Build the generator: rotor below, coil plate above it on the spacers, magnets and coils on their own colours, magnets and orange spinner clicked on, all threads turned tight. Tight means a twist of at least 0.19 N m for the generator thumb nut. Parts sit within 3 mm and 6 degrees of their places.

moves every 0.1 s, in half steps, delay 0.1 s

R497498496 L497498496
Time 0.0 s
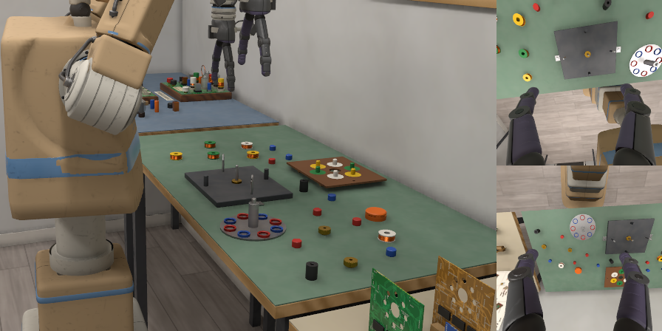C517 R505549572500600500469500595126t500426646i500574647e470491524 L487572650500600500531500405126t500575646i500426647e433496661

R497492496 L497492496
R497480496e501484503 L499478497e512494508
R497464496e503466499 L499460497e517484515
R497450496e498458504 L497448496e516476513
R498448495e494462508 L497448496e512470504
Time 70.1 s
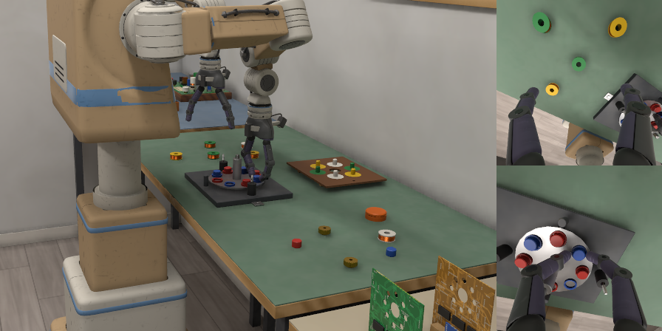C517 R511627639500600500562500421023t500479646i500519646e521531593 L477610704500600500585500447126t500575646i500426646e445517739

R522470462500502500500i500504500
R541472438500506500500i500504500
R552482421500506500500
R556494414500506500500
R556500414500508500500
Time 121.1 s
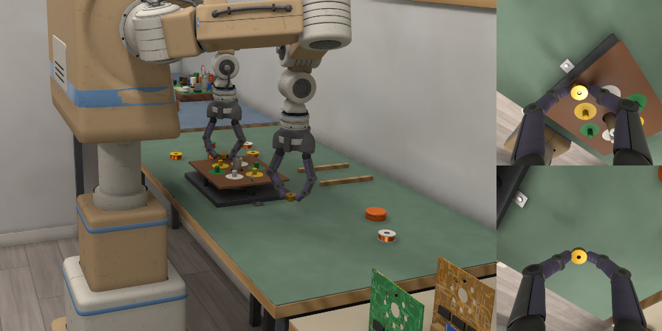C517 R525619587500600500593500462019t500481646i500517646e534523545 L488623665499600500600501492030t500523646i500477647e473523707

R449480593500466500500 L496498500501394498500
R449480593502464501500 L496498500500392500500e499516506
R451482590502464501500 L497498501500394500500
R458486577500466500500 L498498499500394500500
R464490565500470500500 L498498499500392500500
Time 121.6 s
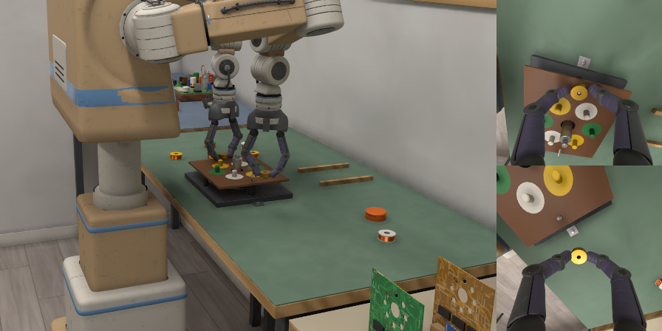C517 R512615612500600500600500495019t500481646i500517646e531521572 L488623665500600500561500579030t500523646i500477647e473528709

R473496547502482501500 L498498499500392500500e499514506
R482498534 L498498499500392500500e500496500
R489500517 L498498499500392500500
L496498498500396500500e500504504
L496498498500394500500e500496500
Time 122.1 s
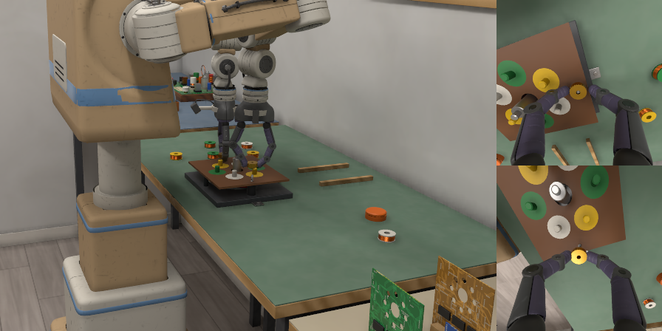C517 R507615622499600500600501506019t500481646i500517646e528521580 L488623665500600500474500597030t500523646i500477647e472530710

L498498499500394500500t500495500i500505500e500496500
L498498499500394500500
L498498499500400500500t500495500i500505500
L498498499500438500500t500498499i500503499
L498498499500476500500t500494497i500510496
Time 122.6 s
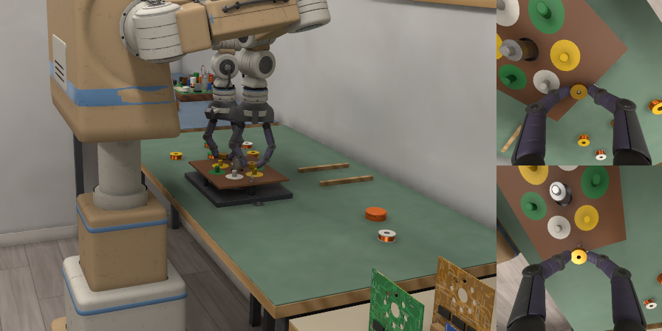C517 R507615622499600500600501506019t500481646i500517646e528522579 L488623665500600499404500528022t500519646i500480647e472531710

Lt500489495i500517493
Lt500488495i500518493
R498496499 Lt500488496
hold
R499498497
R500498496 L497496496
Le502490496
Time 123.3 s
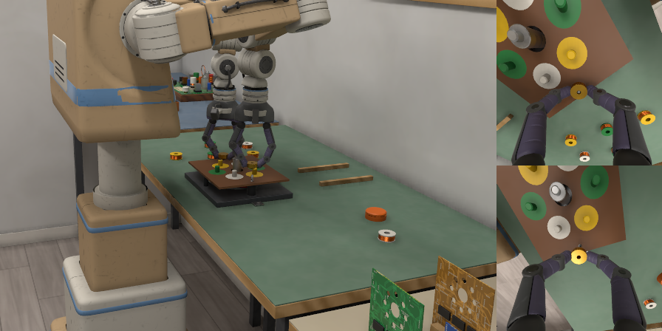C517 R507615622499600500600501506019t500481646i500517646e528522579 L488624665500600500403500524019t500518645i500482646e472532710

hold
hold
hold
R498504499
R498510499i500482493
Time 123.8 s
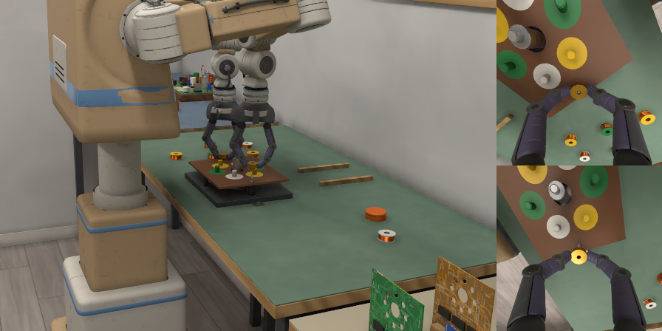C517 R507616622499600500600501506019t500481646i500517646e528522579 L488624665500600500403500524019t500518645i500482646e472530710

R497512501
R497512501
R498512499
R499512497
R499516497
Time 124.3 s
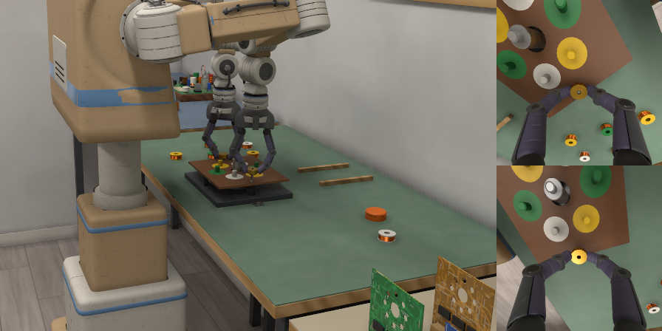C517 R507620622499600500600501506019t500481645i500517646e528525580 L488624665500600500403500524019t500518645i500482646e472530710

R496518498
R496510498
hold
hold
R498500499501546498500 L499496497500544500500
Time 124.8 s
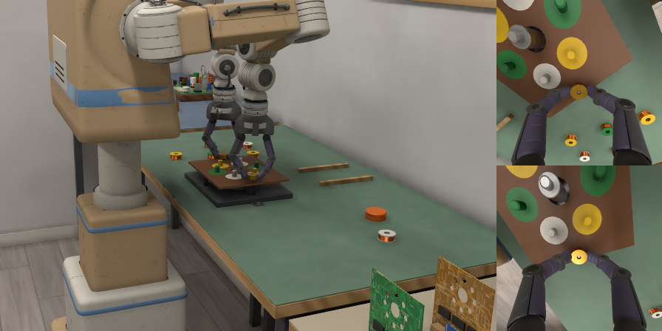C517 R507622622499600500600501506019t500482645i500517646e528527580 L488624665500600500403500524019t500518645i500482646e472530710

R498500499500592500500e501512498 L499496497500588500500
R498498499500608500500 L499496497500604500500
R498498499500612500500e501508498 L496496498500604500500
R498498499500610500500e500498500 L496496498500604500500
R498498499500610500500 L496496498500606500500
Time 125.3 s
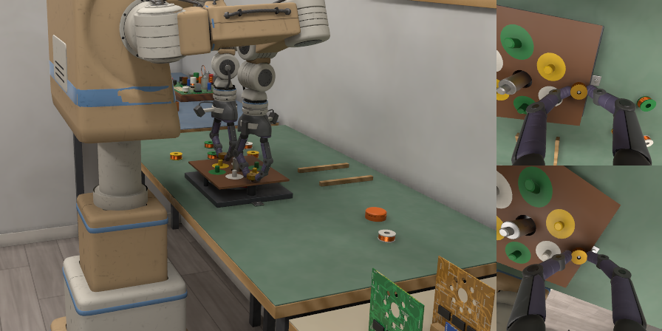C517 R507622622500600500562500421019t500482645i500517646e529528580 L488624665500600500459500591019t500518645i500482646e473527708

R498500499500610500500e500498500 L496496498500606500500
R498498499500612500500 L496496498500606500500
R498498499498612499500 L496496498500606500500e501478489
R498498499500612500500e496498503 L496496500500606500500
R498498499500612500500 L496496500500606500500
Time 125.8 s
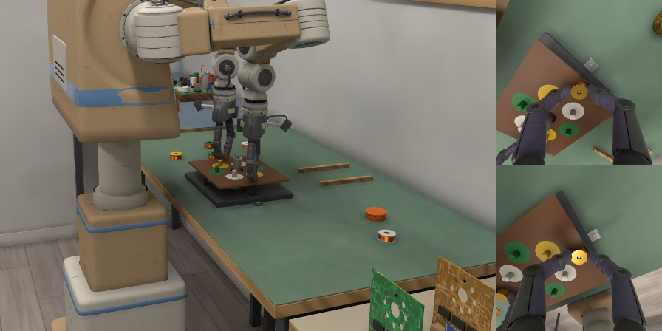C517 R507623622500600500463500407019t500482645i500517646e529529580 L488624665500600500554500584019t500518646i500482646e473522706

R497498501500610500500e499502502 L496496500500606500500
R497498501500608500500e498496504 L497496501502604501500
R498498499498612499500 L497496501500608500500
R498498499500612500500e501504498 L497496501500608500500
R497498501500612500500e500498500 L497496501500606500500
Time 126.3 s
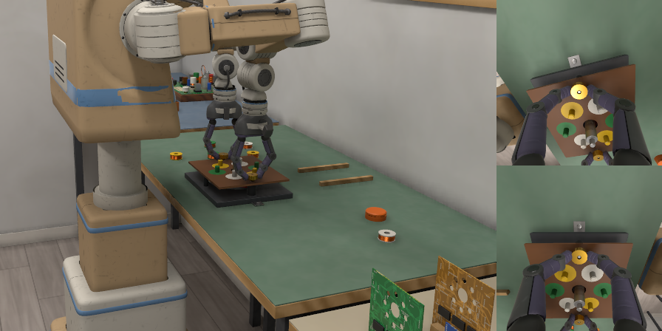C517 R507622622500600500401500484019t500482645i500518646e529529580 L488624665500600500600500501019t500518646i500483646e473517703

R498498499500612500500 L497496501500606500500
R500498500500612500500e499498502 L497496501500608500500e498480486
R500498500498612499500e497494505 L499496502500606500500
R498498499498612499500 L499496502501608498500
R498498499500612500500e500498500 L499496502501606498500e499500502
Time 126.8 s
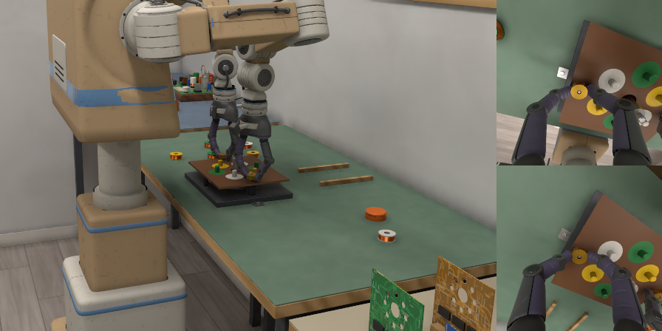C517 R507622622500600500428500570019t500482645i500518646e528528580 L488624665500600500563500422019t500518646i500482646e473513699

R500498500500612500500 L499496502500606500500
R500498500500612500500e500500500 L500496500500606500500e499504506
R498498499500612500500t500509497i500485495e500492500 L500496500500608500500
R498498499500612500500t500503499i500495499 L500496500500606500500e499496502
R498498499500604500500t500499500i500501500 L500496500500606500500t500491497i500513496e500504504
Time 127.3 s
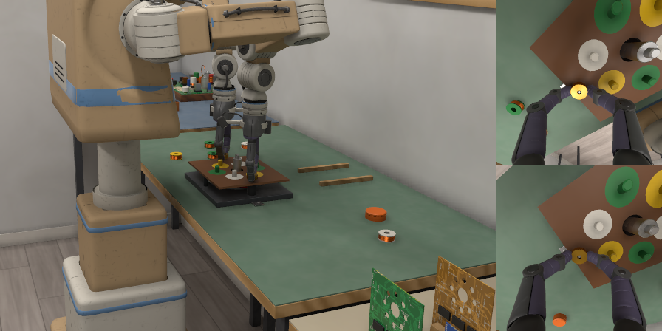C517 R507623622500600500535500594020t500481646i500518647e528529580 L488624665500600500459500409019t500518646i500483646e473513699

R498498499500564500500t500497500i500503500 L498496499500606500500t500497499i500504499
R498498499500516500500t500497500i500504500 L498496499501600498500t500501500i500499500
R498498499500458500500 L498496499501564498500t500503500i500497500
R498498499500414500500i500503500 L499496497500514500500t500503500i500497500
R496498498500394500500t500499500e493480510 L498496499500458500500
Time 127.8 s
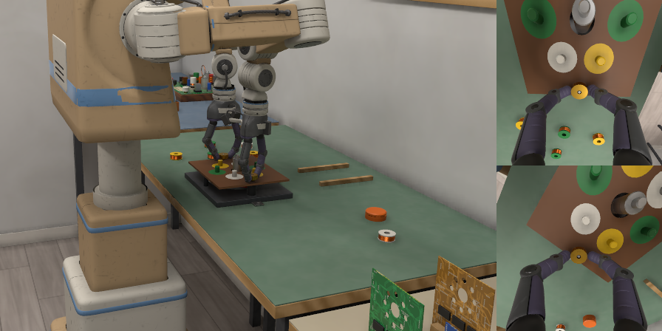C517 R508623622500600500531500595027t500478646i500522647e529529580 L488623665500600500412500452025t500521646i500480646e473511698

R496496500500392500500 L497498501500414500500
R497496501500392500500t500499500 L496498498500394500500t500501500i500499500
R498498499500392500500 L498498499500392500500i500498500
R498498499500390500500e494480508 L498498499500390500500t500501500
R498498499502390501500 L496498498500390500500
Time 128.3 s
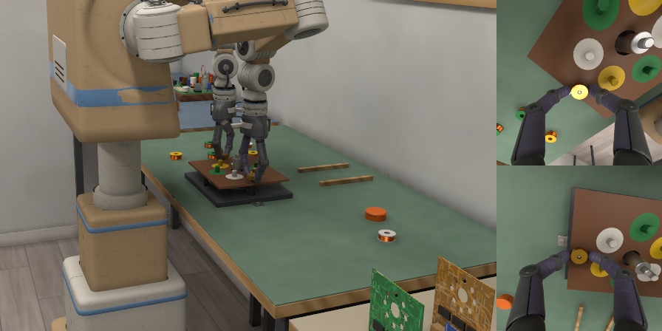C517 R507623622500600499435500576029t500477646i500523647e527523582 L488623665500600500486500401029t500523646i500478647e473516702

R498496499502392501500 L496498498500392500500
R498496499501390498500e492480507 L498498499501390498500e501516512
R498498499501390498500 L498498499501392498500
R496498498500390500500 L496498498500392500500
R496498498500390500500e491480509 L498498499500390500500
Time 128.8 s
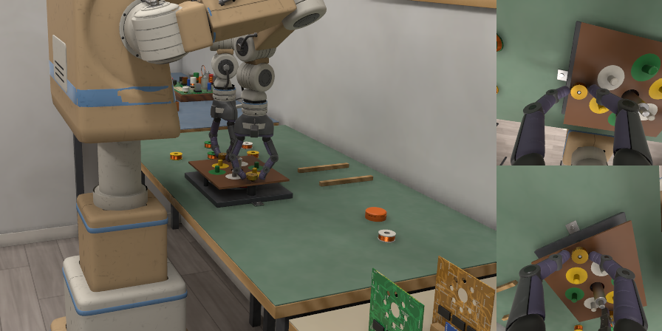C517 R507623622500600500401500484029t500477646i500523647e525519584 L488623665500600500576500435030t500523646i500477647e473521705

R498496499500392500500 L498496499500390500500
R498496499500394500500 L498496499500392500500e499514506
R498498499500390500500 L497498501500390500500
R499498497500390500500e488482510 L498498499500392500500
R499496497500392500500 L498498499500392500500
